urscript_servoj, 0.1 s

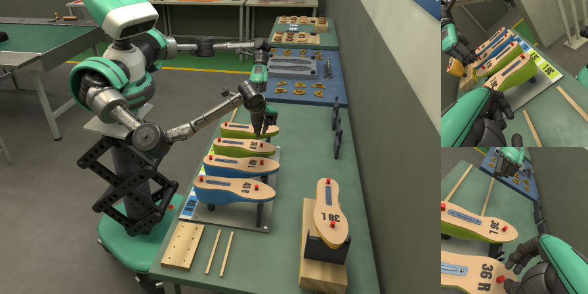R joints 72 31 -41 76 81 -86 -37, 598 -131 192, 0 1 -100, 35 94 1, 12, tips 15 34 124, 25 61 126, 6 62 125, -10 40 61, -22 40 55. L joints 80 50 -62 83 109 -84 -60, 531 196 168, -1 0 -100, 1 100 0, 13, tips 17 -27 107, 17 -66 108, 6 -43 74, -10 -40 66, -22 -39 59. Torso joints 235. Base. Camera 700 -1124 802, -20 80 -56, 97 22 -3
servoj([1.2622, 0.5442, -0.7200, 1.3286, 1.4191, -1.4976, -0.6452]) # right
rq_move(222) # right
set_thumb([0.015, 0.034, 0.124]) # right
set_index([0.025, 0.061, 0.126]) # right
set_middle([0.006, 0.062, 0.125]) # right
set_ring([-0.010, 0.040, 0.061]) # right
set_little([-0.022, 0.040, 0.055]) # right
servoj([1.3920, 0.8735, -1.0813, 1.4460, 1.9012, -1.4729, -1.0505]) # left
rq_move(221) # left
set_thumb([0.017, -0.027, 0.107]) # left
set_index([0.017, -0.066, 0.108]) # left
set_middle([0.006, -0.043, 0.074]) # left
set_ring([-0.010, -0.040, 0.066]) # left
set_little([-0.022, -0.039, 0.059]) # left
set_torso([0.235])
set_base([0.000, 0.000, 0.0000])

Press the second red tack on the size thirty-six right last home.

servoj([1.2570, 0.6058, -0.6803, 1.4926, 1.4540, -1.5600, -0.5299]) # right
rq_move(164) # right
set_thumb([0.015, 0.023, 0.124]) # right
set_index([0.024, 0.072, 0.125]) # right
set_middle([0.007, 0.071, 0.125]) # right
set_ring([-0.010, 0.041, 0.063]) # right
set_little([-0.021, 0.039, 0.059]) # right
servoj([1.3907, 0.8699, -1.0832, 1.4408, 1.8996, -1.4719, -1.0527]) # left
set_little([-0.021, -0.039, 0.059]) # left
